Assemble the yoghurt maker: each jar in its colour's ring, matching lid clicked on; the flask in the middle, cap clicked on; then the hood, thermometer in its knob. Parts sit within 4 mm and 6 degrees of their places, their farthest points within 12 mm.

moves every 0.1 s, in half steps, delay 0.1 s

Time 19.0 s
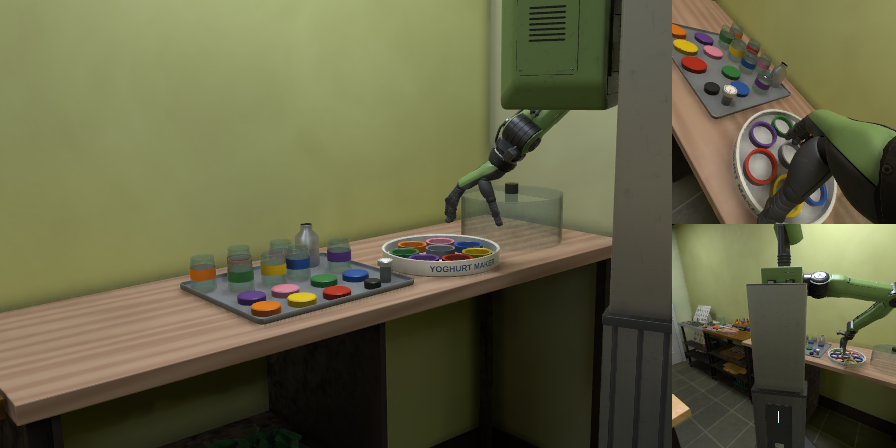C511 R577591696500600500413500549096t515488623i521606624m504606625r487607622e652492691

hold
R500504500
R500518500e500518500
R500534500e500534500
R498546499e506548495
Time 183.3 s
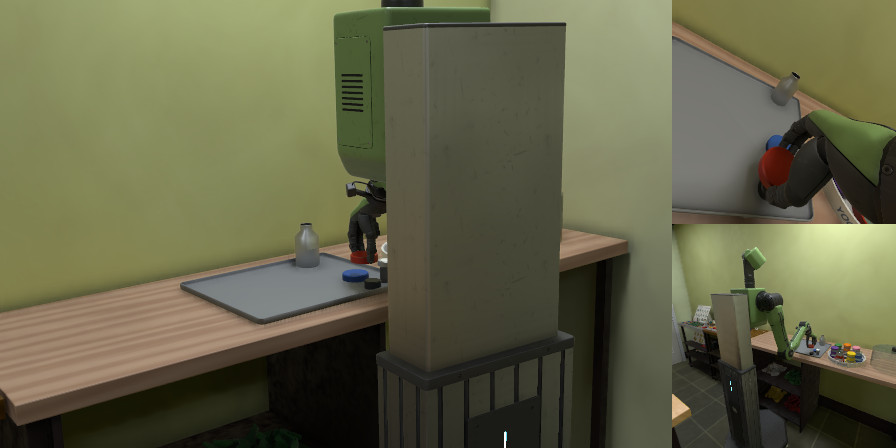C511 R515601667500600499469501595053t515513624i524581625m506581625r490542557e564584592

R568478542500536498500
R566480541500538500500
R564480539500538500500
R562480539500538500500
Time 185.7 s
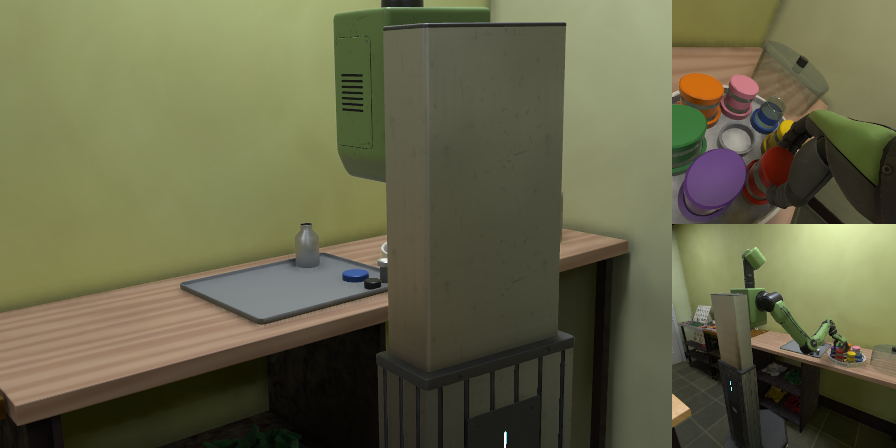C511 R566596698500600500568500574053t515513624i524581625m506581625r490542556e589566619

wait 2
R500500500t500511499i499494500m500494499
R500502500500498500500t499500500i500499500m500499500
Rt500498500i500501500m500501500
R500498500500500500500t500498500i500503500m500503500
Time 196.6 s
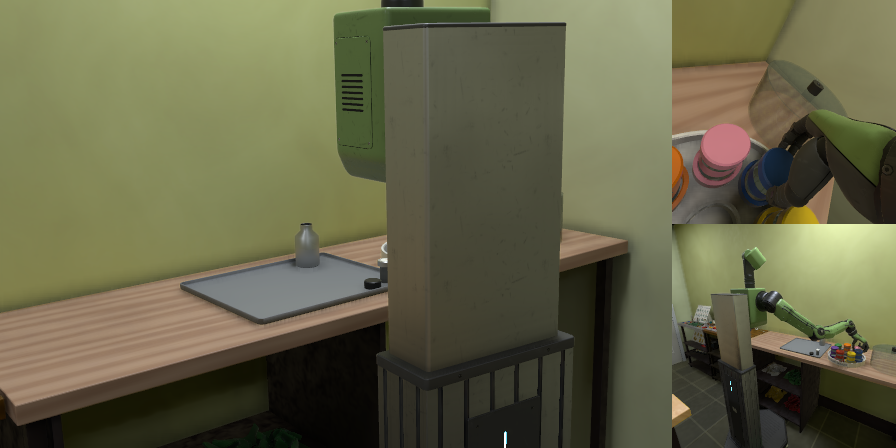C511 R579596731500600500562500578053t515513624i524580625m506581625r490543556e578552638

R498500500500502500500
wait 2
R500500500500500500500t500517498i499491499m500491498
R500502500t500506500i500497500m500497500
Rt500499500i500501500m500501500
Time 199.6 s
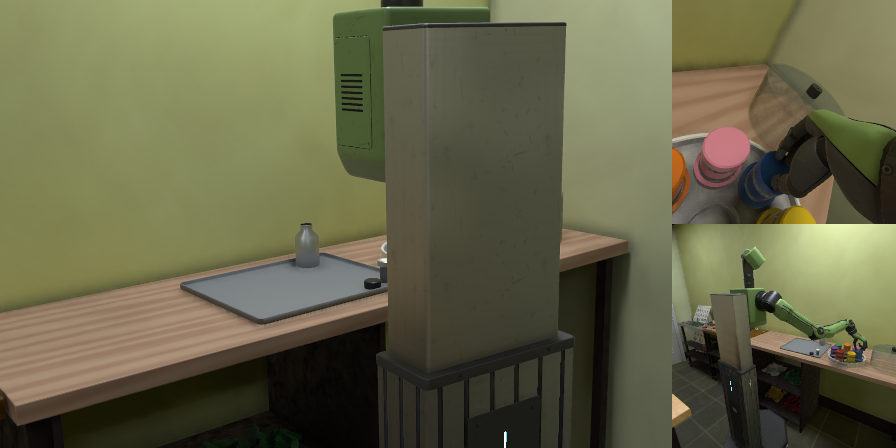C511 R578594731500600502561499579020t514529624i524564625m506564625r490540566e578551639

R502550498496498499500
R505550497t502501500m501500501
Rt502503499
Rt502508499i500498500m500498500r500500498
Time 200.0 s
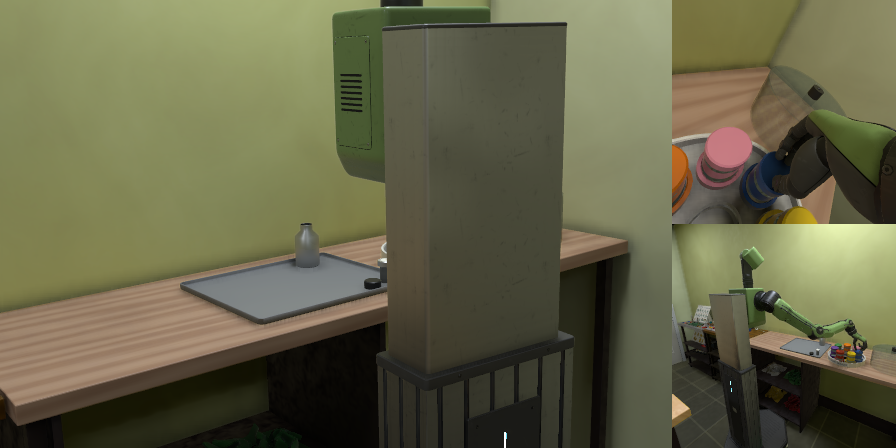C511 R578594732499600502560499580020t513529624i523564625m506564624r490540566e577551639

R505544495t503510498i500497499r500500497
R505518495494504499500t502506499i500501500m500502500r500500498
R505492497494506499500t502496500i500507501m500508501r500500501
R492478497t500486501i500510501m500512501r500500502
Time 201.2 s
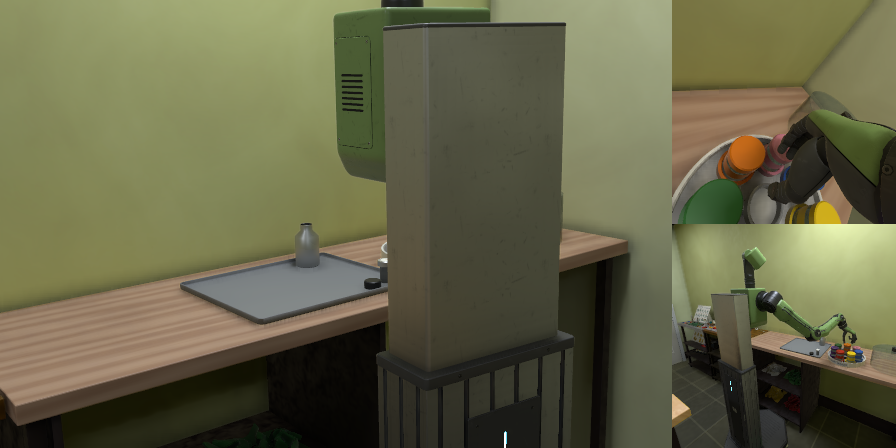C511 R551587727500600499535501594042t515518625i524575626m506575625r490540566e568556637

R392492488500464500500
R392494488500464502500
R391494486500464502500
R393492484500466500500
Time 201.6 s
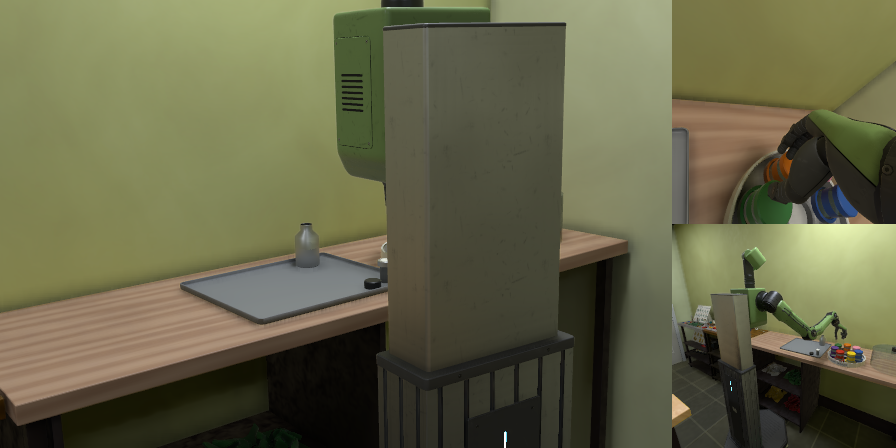C511 R528585724500600499509501600042t515518625i524575626m506575625r490540566e556558636

R393494484500466500500
R393494486500466500500
R393494486500466500500
R393494484502468502500
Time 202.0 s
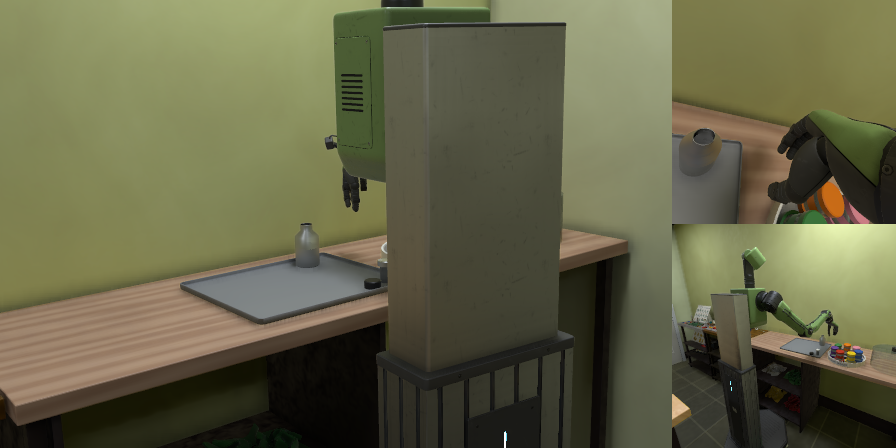C511 R505584721501600499483501598042t515518625i524575626m506575625r490540566e543557635

R395496484502470502500
R413502487500476500500
R437504491500482500500
R466504494
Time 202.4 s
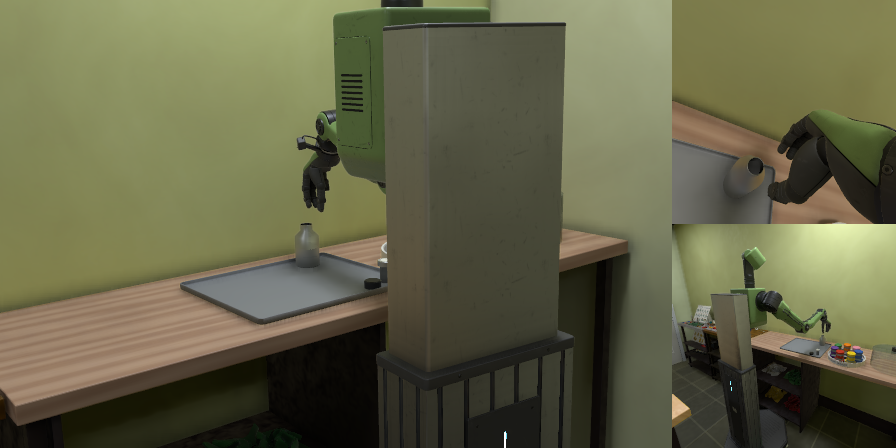C511 R483583718501600500460501592042t515518625i524575626m506575625r490540566e529551635

hold
R498500500
hold
hold
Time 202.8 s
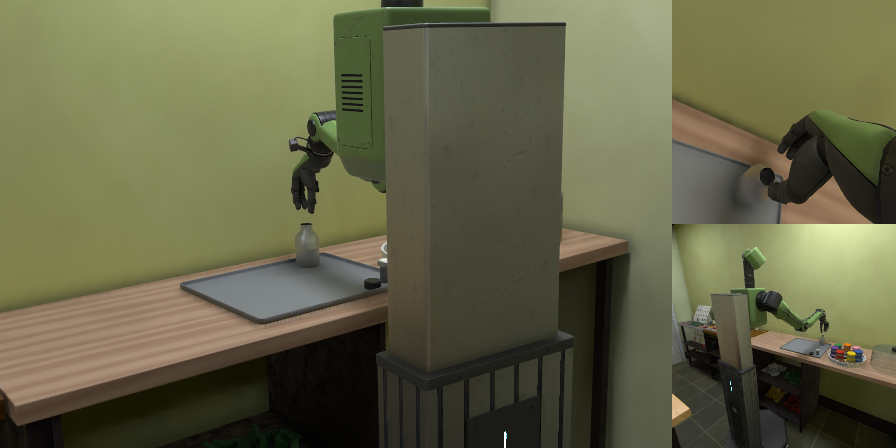C511 R480584717500600500458500591042t515518625i524575626m506575625r490540566e528550635

R500526498500500500500
R501552496
R501556496
R500542500
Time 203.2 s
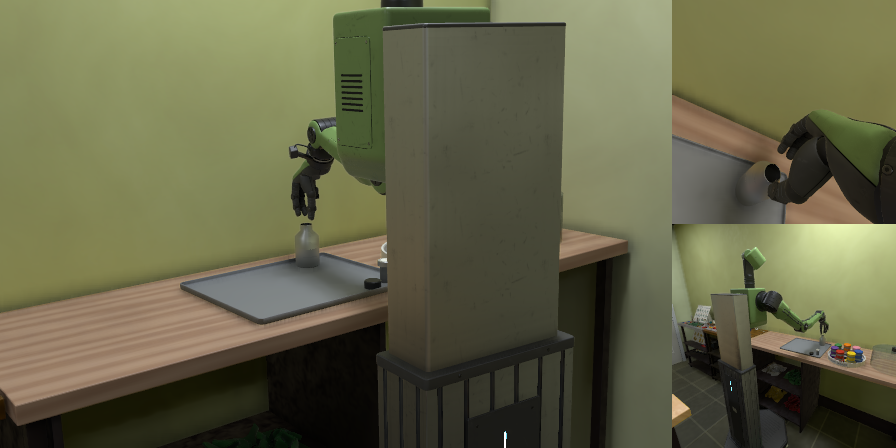C511 R480589717500600500458500591042t515518625i524575626m506575625r490540566e529552634

R500524500
hold
hold
hold
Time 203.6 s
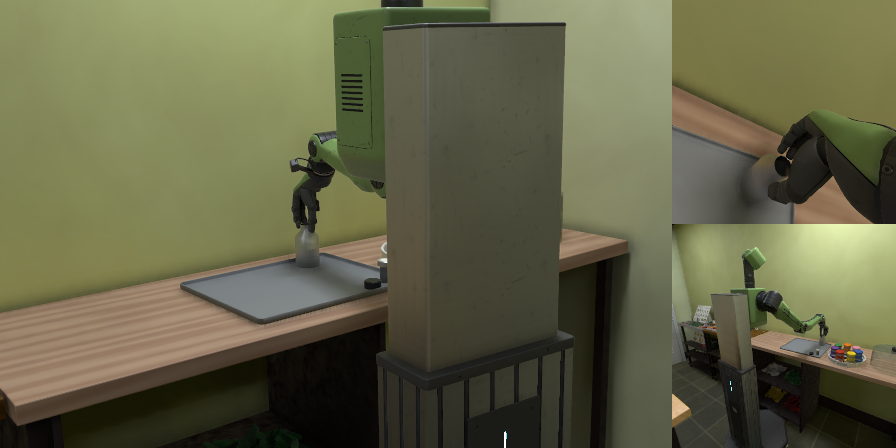C511 R480595717500600500458500591042t515518625i524575626m506575625r490540566e529553633

Rt500506500i500495500m500496500
Rt500507500i500494500m500495500
Ri500494500m500495500
Rt500506500i500494500m500495500
Rt500505500i500494500m500495500
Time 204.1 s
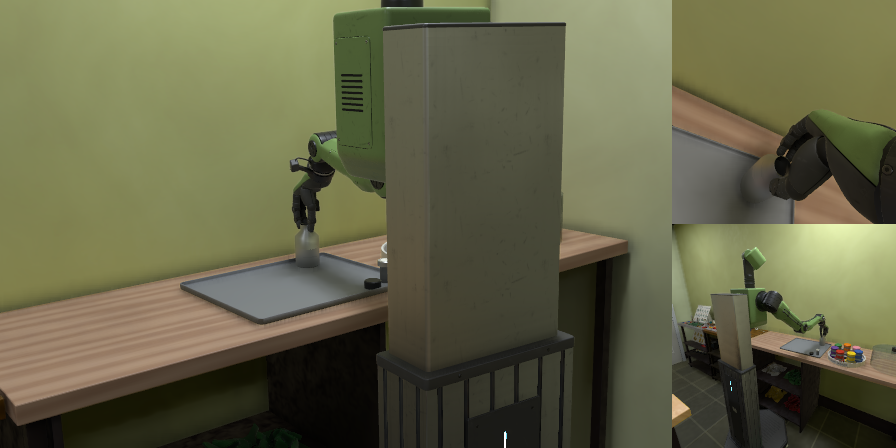C511 R480595717500600500458500591031t515524625i524570626m506571625r490540566e529553633

Rt500505500i500494500m500495500
Rt500500499i500498500m500495500
Rt500503499i500497499m500499499
Rt501510497i499495498m500497498r500500499
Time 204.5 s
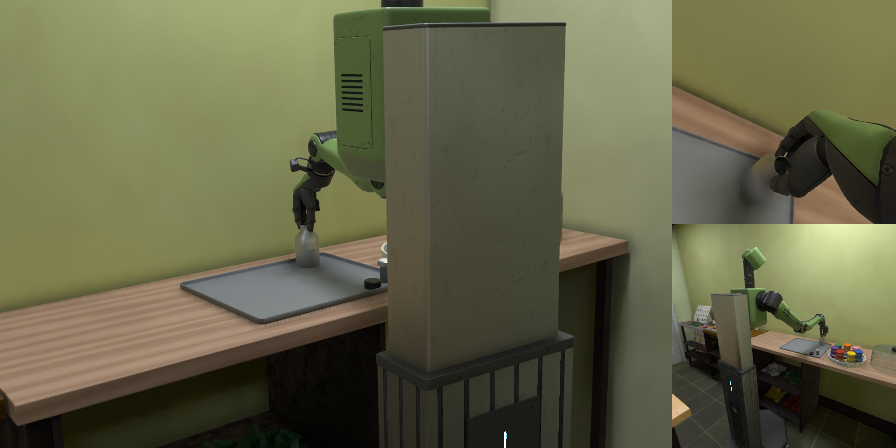C511 R480595717500600500458500591024t515527625i524565626m506566626r490540566e529553633

Rt502517496i499493498m500495498r500500497
R500496500t502520494i499491497m500493497
R500478500r500500497
R504458501t502517495i498490497m499492497r500500497
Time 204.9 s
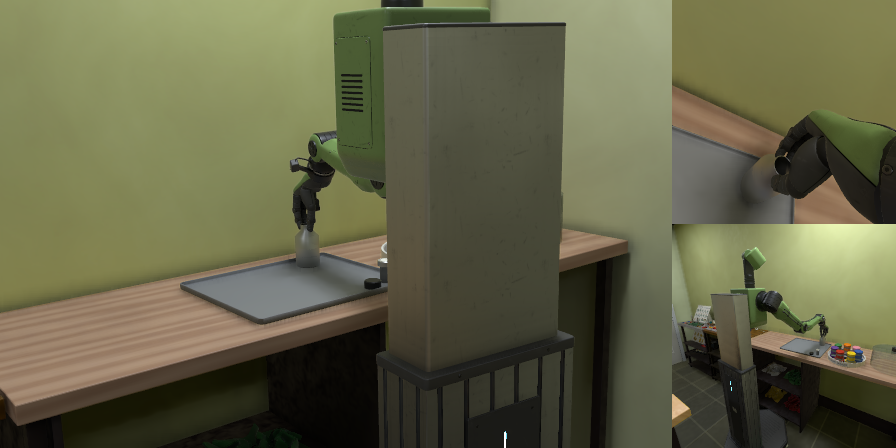C511 R480595717500600499458501591021t515529624i524565625m506566625r490540563e529553633

R518438501500504500500
R535428500500510500500r500500497
R559428502500518500500
R579436503500524500500r500501497
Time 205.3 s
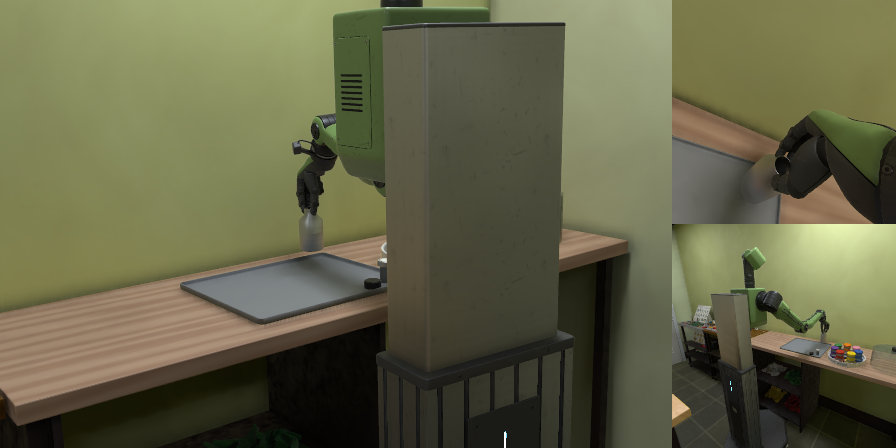C511 R484583717500600500461500592021t515529624i524565625m505565625r490540560e531553634

R595450504498528500500
R603464503498532500500
R607474504500536500500r499501499
R609480504500536500500
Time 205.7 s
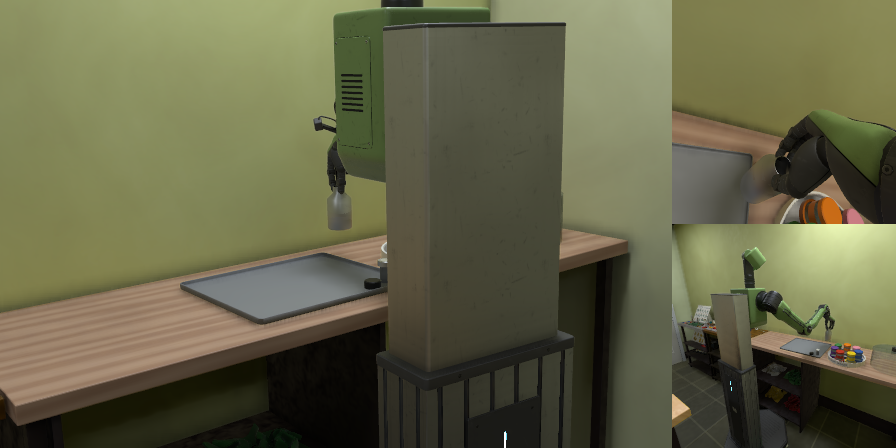C511 R503572718500600499481500598021t515529624i524565625m505565625r490541557e541555636

R609484504500538500500
R605488503498538500500r500501499
R601490503498538498500
R599490502500538498500
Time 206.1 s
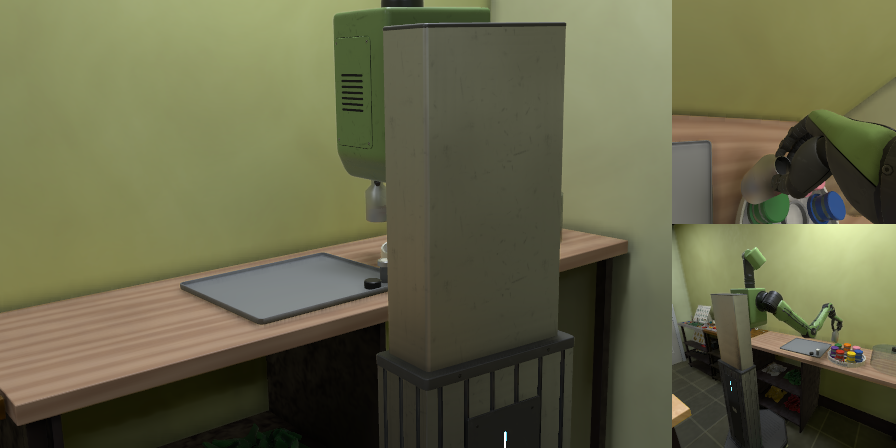C511 R525569719499600500509500600021t515529624i524565625m505565625r489542557e555556638

R595490504500536498500
R589494503500536500500
R581506501500532500500
R571522502500528498500
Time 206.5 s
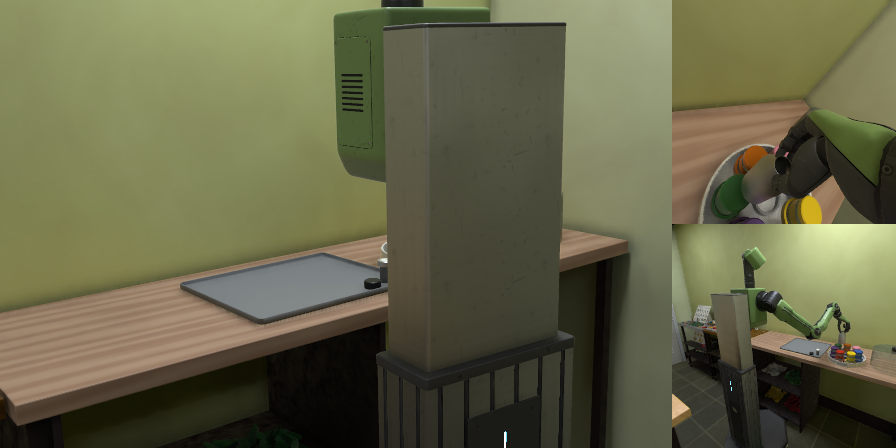C511 R546567720499600500536501593021t515529624i524565625m505565625r490543556e567554639

R557548501500522498500
R543568499500516500500
R525572498
R512560500
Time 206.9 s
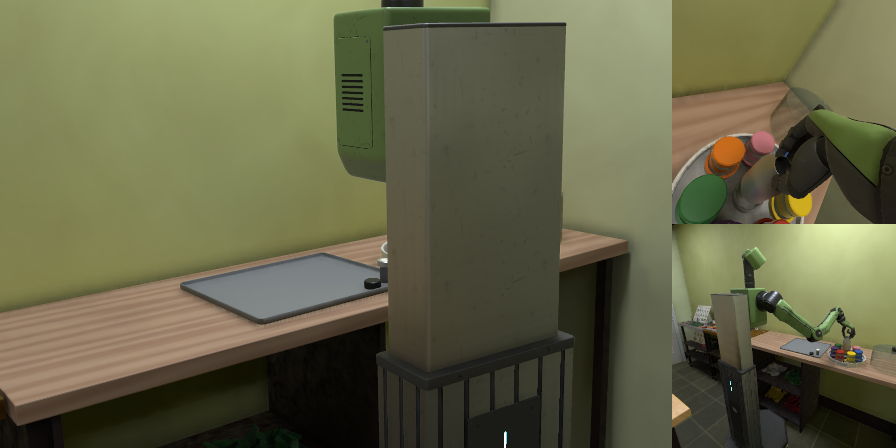C511 R558577720500600500552501586021t515529624i524565625m505565625r490543556e575556636

R504536499500498500500
hold
hold
hold
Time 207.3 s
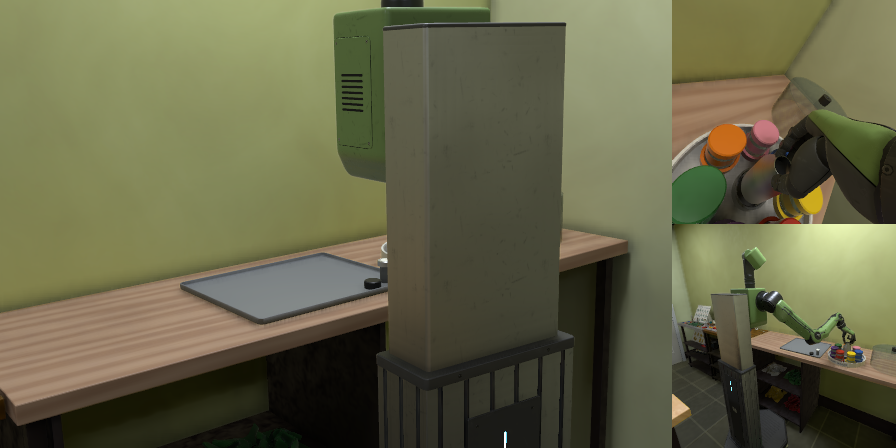C511 R560586720500600499552500586021t515529624i524565625m505565625r490543556e576558633

R496502497502496498500
R496508497502492498500
R496516497503492496500
R496520497502492498500
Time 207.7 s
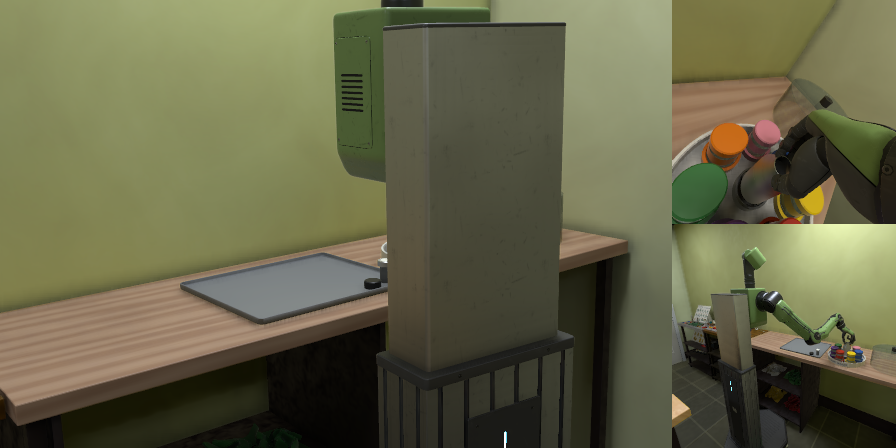C511 R559587720501600501549499587021t515529624i524565625m505565625r490543556e577560632

R496524497500494498500
R498526500500496500500
R500516500
hold
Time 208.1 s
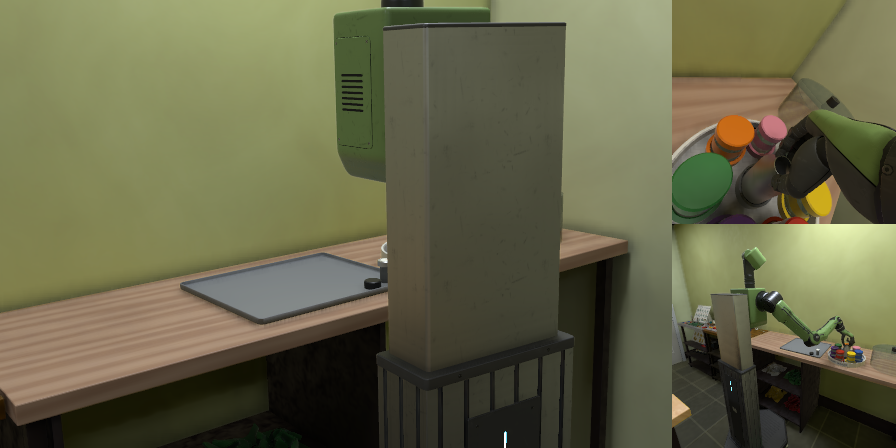C511 R559592720502600501545498589021t515529624i524565625m505565625r490543556e577561630

hold
R498498500t501513497i499492498m501495498
Rt500504499i500497499m500498499
Rt500499500i500501500m500501500
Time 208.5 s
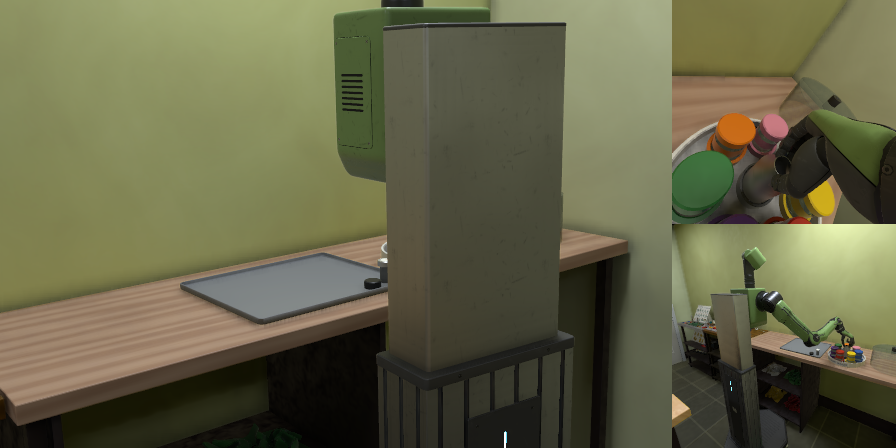C511 R559593720502600501545498589021t515529624i524565625m506565625r490543556e577561630

R500494500t500498500i500503500m499502500
R498472498498504500500t500497500i500504500m500503500
R497450495498508502500t500496500i500504500m500504500
R488448486498508502500t501493500i500507500m500507500r500498504
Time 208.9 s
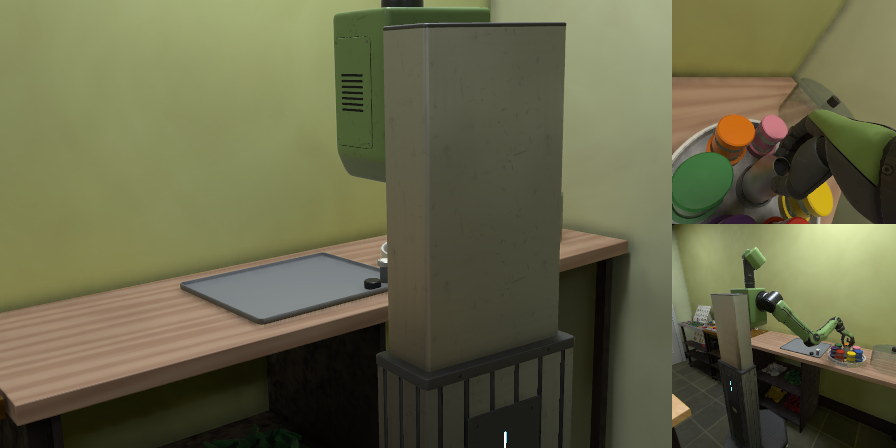C511 R559590720502600501546498589026t514526624i524568625m505568625r490543556e577561631

R478460472m500506500r500499505
R465486456500494500500m501504500r500499505
R453510441500484500500t500498500r500499506
R443526430498474498500
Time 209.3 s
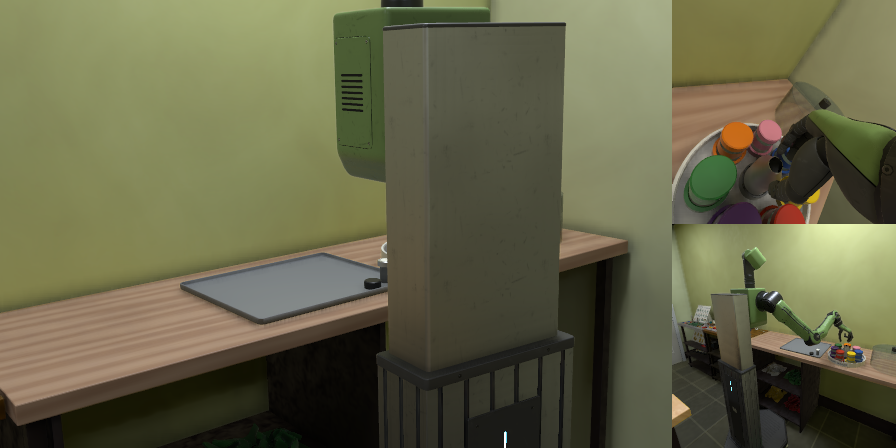C511 R555582714500600500547500588039t515520624i524574625m506575625r490542560e576561631

R438530423498468498500r500499504
R434532420498466500500
R436530422500464500500
R438530425500464500500
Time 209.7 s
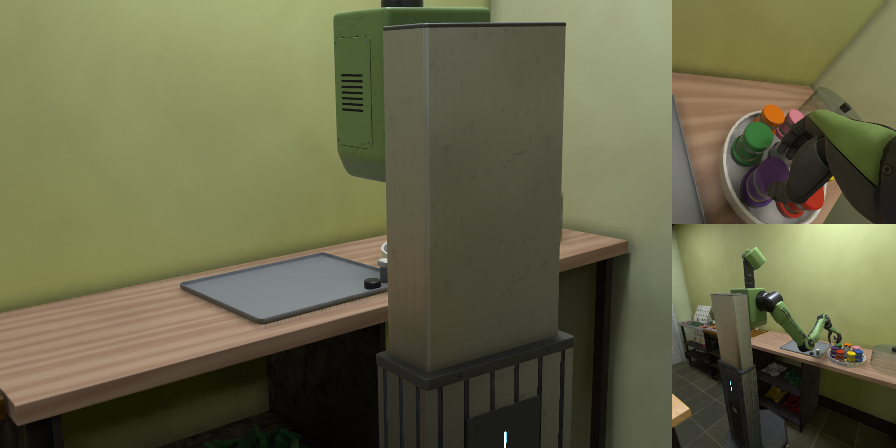C511 R541589696501600500524500597041t515519624i524574625m506575625r490540566e575573616

R439528427498464502500
R441530431498464502500
R443532432500464500500
R443534432500462502500
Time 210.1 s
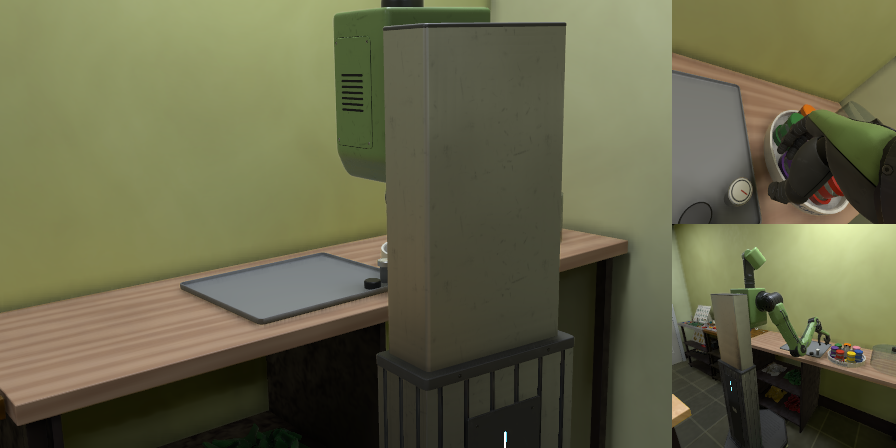C511 R530594682501600500500500600041t515519624i524574625m506575625r490540566e573578607

R444538432500464502500
R456540446498472502500
R470538462498480500500
R483524481
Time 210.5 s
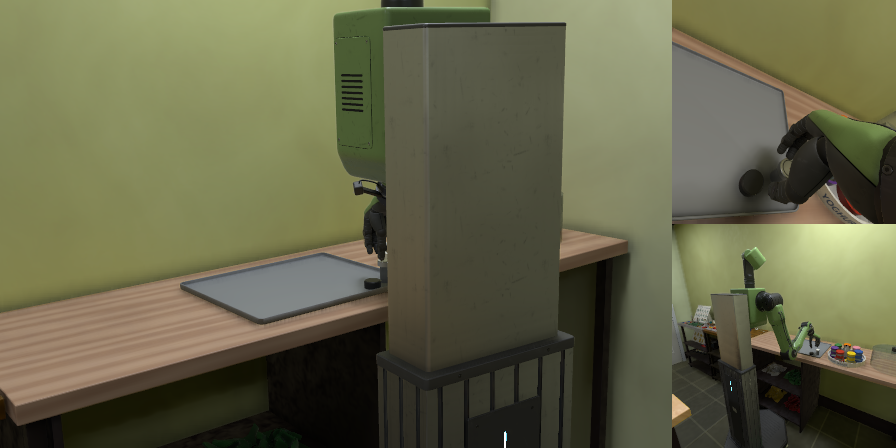C511 R519603668500600500473500596041t515519624i524574625m506575625r490540566e567584591

hold
R498502500500500502500
hold
R498500500500500500500
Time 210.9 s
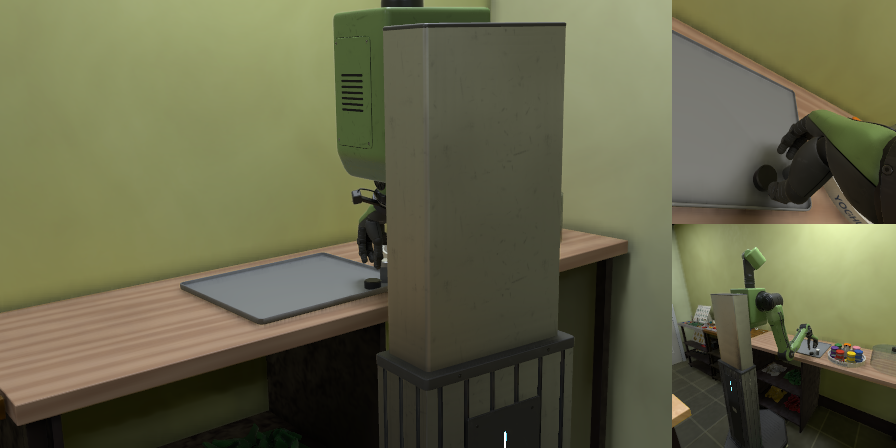C511 R517605666500600500470500596041t515519624i524574625m506575625r490540566e567585590

R501500496t500497500i500503500m500503500
R505512483494500499500
R511526471490502496500m500502500
R509530473490502496500
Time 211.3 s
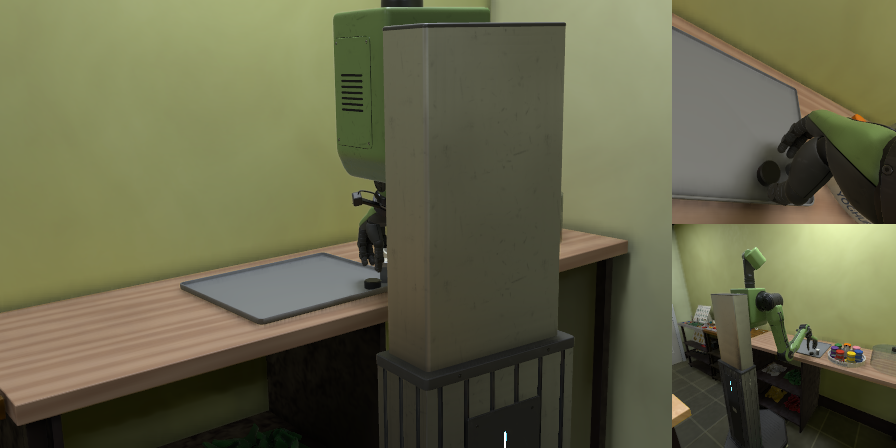C511 R518607664501600497471503596045t515517624i524577625m507577625r490540566e567585588

R505528481494500499500
R498522489496496499500
R490514496498494500500
R484506499500492500500
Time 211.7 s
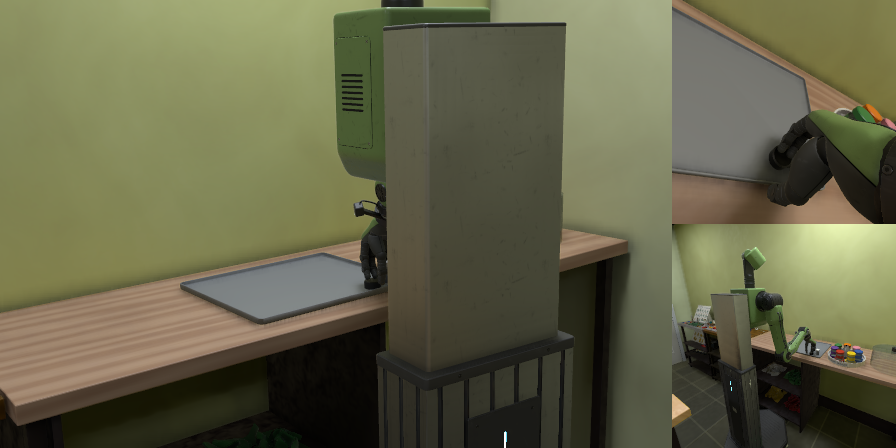C511 R518612660502600493470507595046t515516624i524577625m507578625r490540566e568585585

R480504497500492500500
R484498501500494500500
R489494506502496500500
R491494517506498501500
